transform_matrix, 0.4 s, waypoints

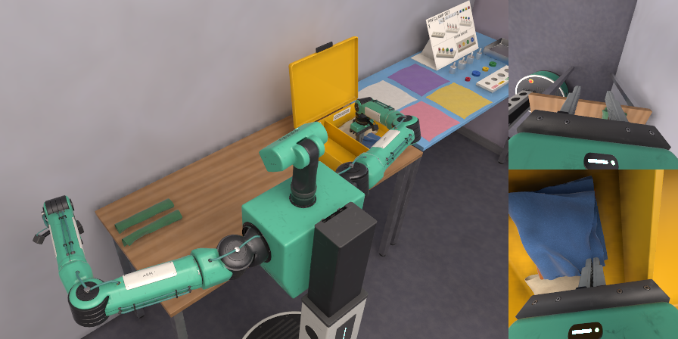R 474 -784 32, -2 0 -100, 1 100 0, 2. L 535 577 216, 1 0 -100, 100 -1 1, 49. Base. Camera -662 728 1519, 59 -45 -67, -62 -79 -1
right matrix: -1.000 0.011 -0.016 0.474 0.011 1.000 -0.002 -0.784 0.016 -0.002 -1.000 0.032; gripper: 0.002
left matrix: 0.011 1.000 0.013 0.535 1.000 -0.011 0.002 0.577 0.002 0.013 -1.000 0.216; gripper: 0.049
base: 0.000 0.000 0.000

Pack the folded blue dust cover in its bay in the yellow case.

right matrix: -1.000 0.012 -0.006 0.474 0.012 1.000 -0.009 -0.784 0.006 -0.009 -1.000 0.058; gripper: 0.006
left matrix: 0.011 1.000 0.012 0.535 1.000 -0.011 0.002 0.577 0.002 0.012 -1.000 0.216
